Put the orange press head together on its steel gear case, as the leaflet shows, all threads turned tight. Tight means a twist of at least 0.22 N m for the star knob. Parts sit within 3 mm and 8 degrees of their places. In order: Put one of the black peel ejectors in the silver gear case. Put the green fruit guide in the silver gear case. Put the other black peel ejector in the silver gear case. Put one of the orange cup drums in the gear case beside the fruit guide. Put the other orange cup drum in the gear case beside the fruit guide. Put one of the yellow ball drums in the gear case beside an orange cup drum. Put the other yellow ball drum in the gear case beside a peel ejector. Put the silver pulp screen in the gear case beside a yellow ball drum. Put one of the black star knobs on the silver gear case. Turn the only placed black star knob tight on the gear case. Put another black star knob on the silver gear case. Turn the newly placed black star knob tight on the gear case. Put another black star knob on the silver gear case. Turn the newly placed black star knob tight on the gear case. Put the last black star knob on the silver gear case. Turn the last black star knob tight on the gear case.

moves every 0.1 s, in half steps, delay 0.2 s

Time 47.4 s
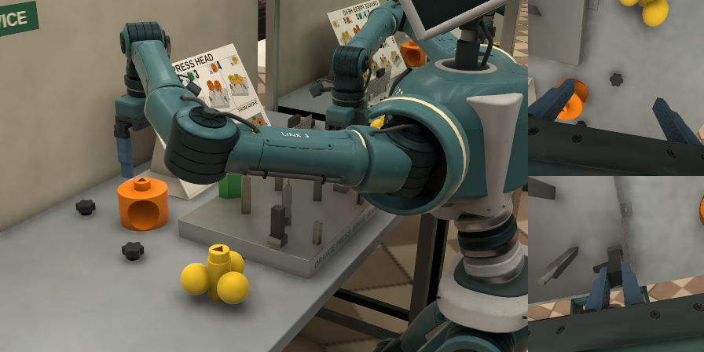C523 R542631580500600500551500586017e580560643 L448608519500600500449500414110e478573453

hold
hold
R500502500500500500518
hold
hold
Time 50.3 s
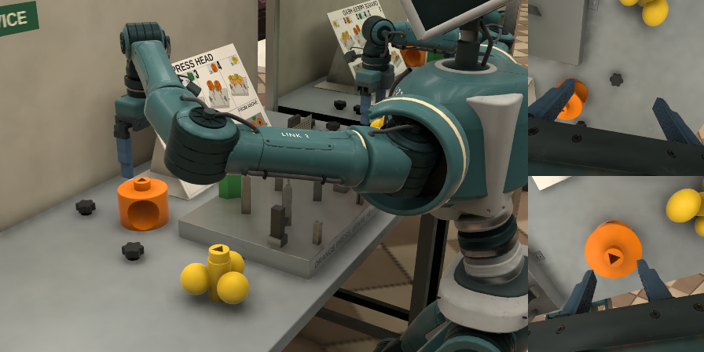C523 R564624633500600500560500580058e637582649 L448608519500600500449500414110e478573453

R494528498
R493542499500502500500
R494544498
R497540497
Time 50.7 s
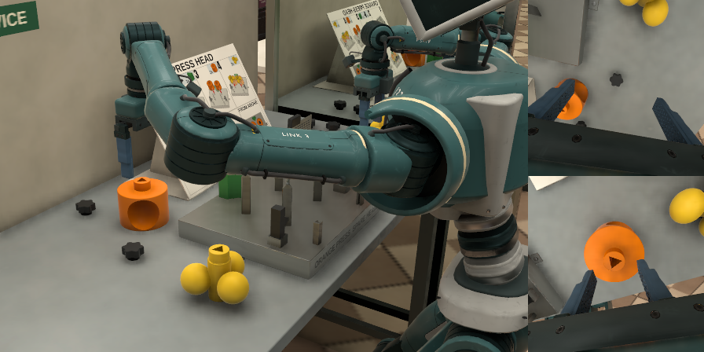C523 R563629633500600500560500580058e637582649 L448608519500600500449500414110e478573453

R498538499
R500526500
R500512500
hold
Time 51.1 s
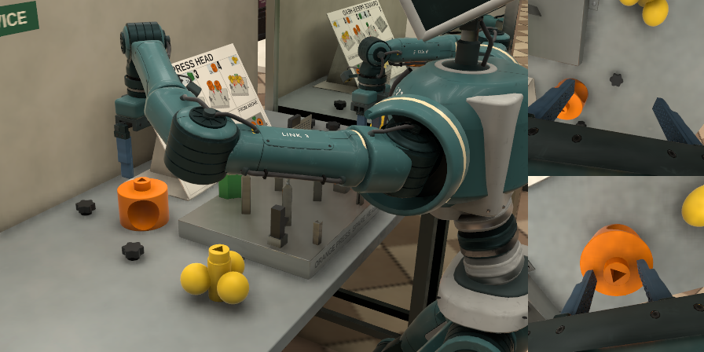C523 R562637633500600500561500579058e637584649 L448608519500600500449500414110e478573453

hold
R500498500500500500460
R500498500500500500460
R500500500500500500460
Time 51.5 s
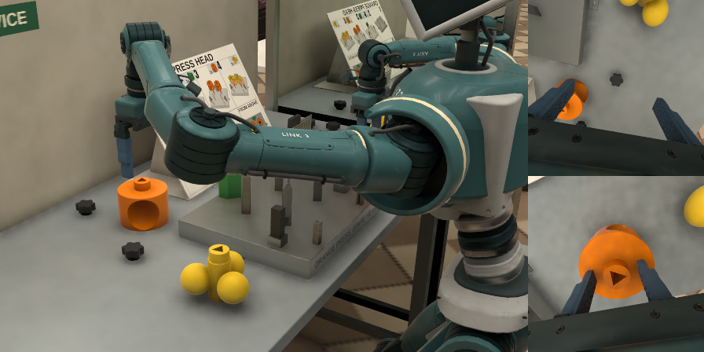C523 R562638633500600500561500579057e637584649 L448608519500600500449500414110e478573453

R500500500500500500460
R500500500499500502465
hold
hold
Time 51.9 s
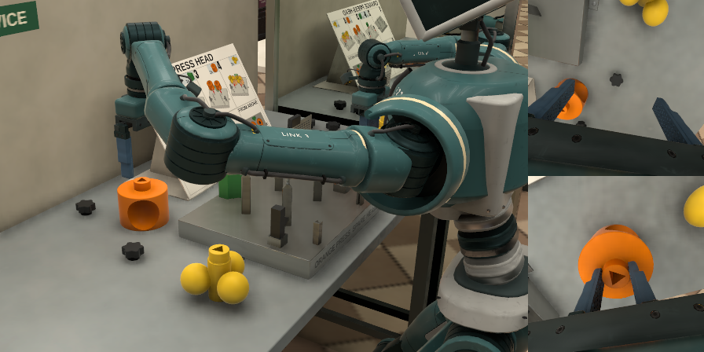C523 R562638633500600500561500579034e637584649 L448608519500600500449500414110e478573453

R500502500500500500500
hold
hold
R500472500
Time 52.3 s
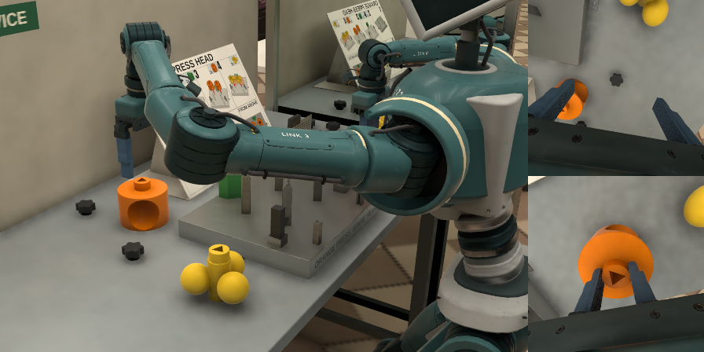C523 R562638633500600500561500579034e637584649 L448608519500600500449500414110e478573453

R500442500
R499426502
R499418502e492476501
R498418499e490474502
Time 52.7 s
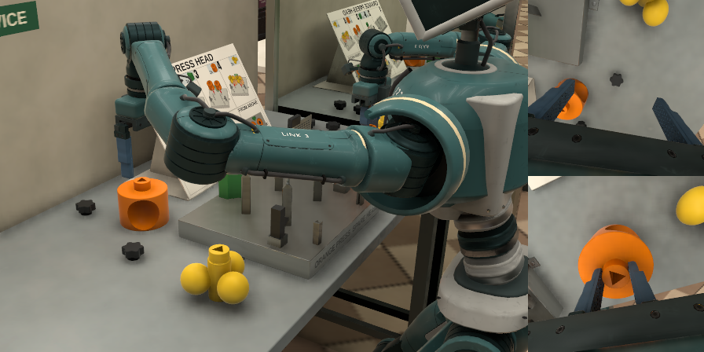C523 R563630633500600499561500579034e637583649 L448608519500600500449500414110e478573453

R497418497e487472502
R491420492500496500500
R482422484500492500500
R467430468500488500500
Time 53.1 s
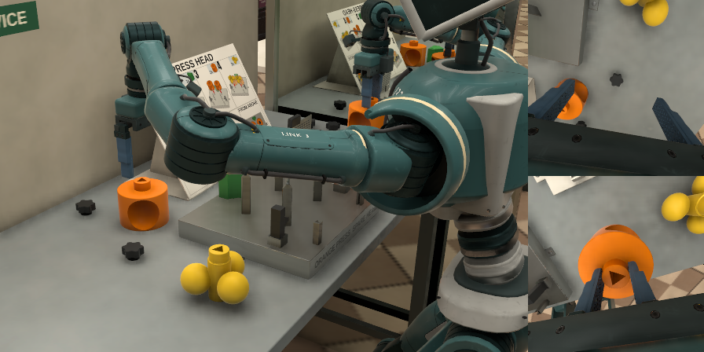C523 R562612632500600500561500579034e634578649 L448608519500600500449500414110e478573453

R451442455502484501500
R436460442502478501500
R429480433500474500500e419444493
R425492430499474502500e414448486
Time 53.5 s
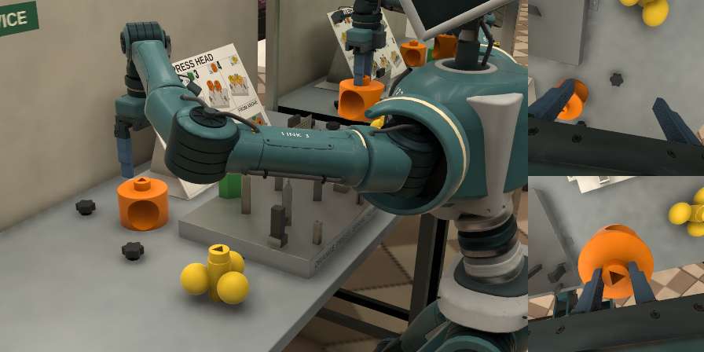C523 R554598624500600501552500586034e624568650 L448608519500600500449500414110e478573453

R422496428499472502500
R422498428499472502500
R421498426500472500500
R422498425500472500500
